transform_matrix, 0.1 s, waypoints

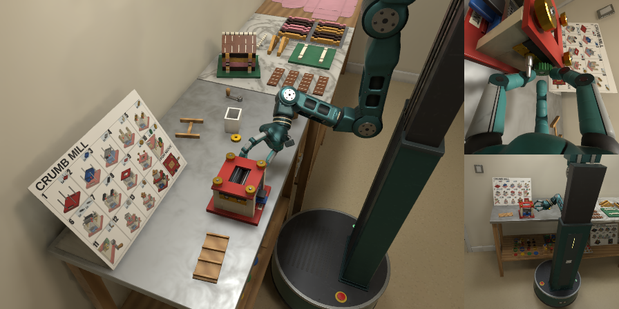R 354 237 944, 51 79 -33, 78 -27 56, 16, tips 0 -20 151, 21 12 152, -4 2 144. Base. Camera 88 965 1700, 28 -67 -69, -92 -39 0
matrix: -0.357 0.782 0.512 0.354 0.544 -0.271 0.794 0.237 0.759 0.562 -0.328 0.944; gripper: 0.016; thumb: 0.000 -0.020 0.151; index: 0.021 0.012 0.152; middle: -0.004 0.002 0.144
base: 0.000 0.000 0.000

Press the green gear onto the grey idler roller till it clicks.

matrix: -0.362 0.780 0.510 0.354 0.541 -0.270 0.796 0.242 0.759 0.564 -0.325 0.942; gripper: 0.002; thumb: 0.000 -0.012 0.147; index: 0.005 0.003 0.144; middle: -0.006 0.003 0.145
